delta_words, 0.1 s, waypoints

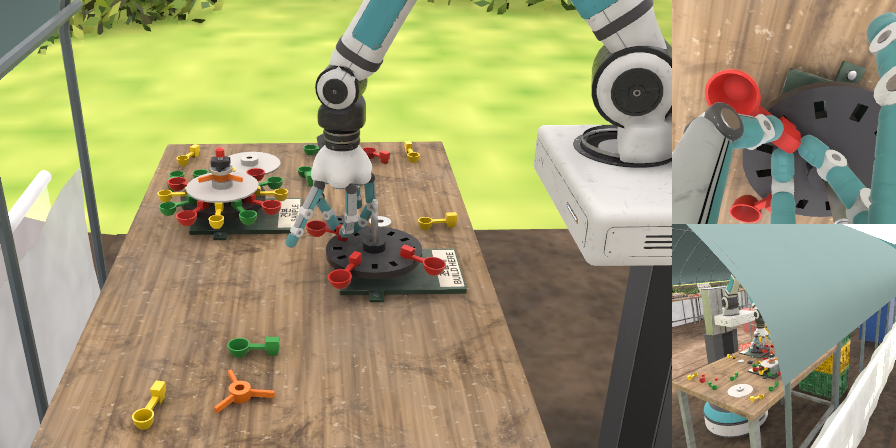R 7 644 1248, 0 100 0, 81 0 -58, 16, tips 0 -15 145, 89 -29 145, 12 14 147, -9 11 146, -100 -32 140. Base. Camera 722, 0 46 89, 100 1 0

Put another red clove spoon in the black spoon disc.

R down 5 tipaway 0 close 14t500506497i500500500m494492495r503498499l499500500 B500500500
